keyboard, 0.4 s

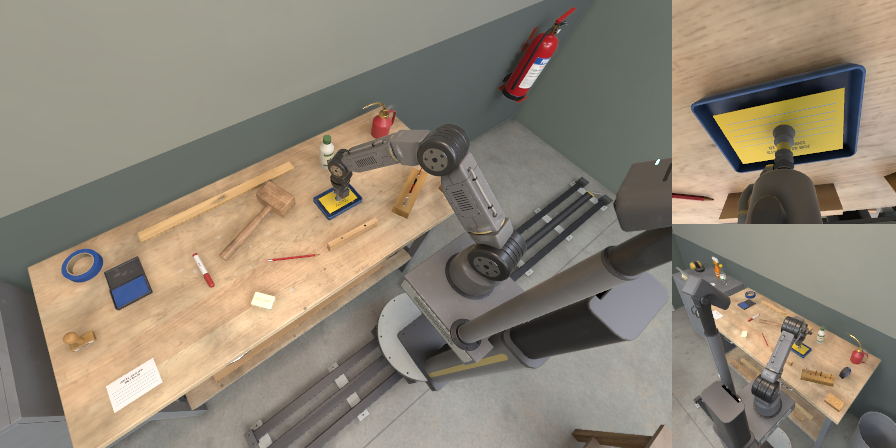R 64 972 675, 0 100 0, 81 0 58, 0. Base. Camera 992, 5 86 50, 100 -6 0

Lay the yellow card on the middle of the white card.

> r8
